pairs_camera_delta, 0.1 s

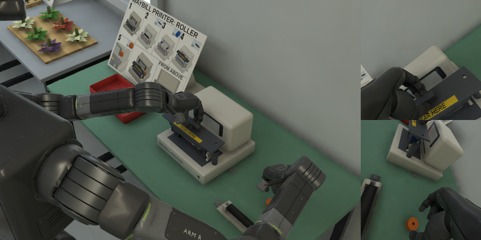R 257 213 1269, 1 75 66, -28 -64 72, 27, tips 15 18 125, 15 75 125, 6 43 74, -10 40 66, -21 39 59. L 38 9 1357, 19 63 75, -75 59 -31, 9, tips 16 -33 124, 23 -58 125, 7 -57 125, -10 -40 63, -21 -39 57. Base. Camera 1052, -1 -75 -66

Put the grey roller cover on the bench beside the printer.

R: position x=-8 y=-12 z=-10 rotation rx=+0.3 ry=+5.2 rz=+6.0 thumb thumb_x=+0 thumb_y=+0 thumb_z=+0 middle middle_x=+0 middle_y=+1 middle_z=-1 ring ring_x=+0 ring_y=+0 ring_z=+0 little little_x=+0 little_y=+0 little_z=+0 | L: position x=-14 y=-3 z=-15 grip=-9 thumb thumb_x=+1 thumb_y=-13 thumb_z=-4 index index_x=-1 index_y=+4 index_z=-1 middle middle_x=+0 middle_y=+6 middle_z=-3 ring ring_x=+0 ring_y=+0 ring_z=-3 little little_x=+1 little_y=+0 little_z=-2
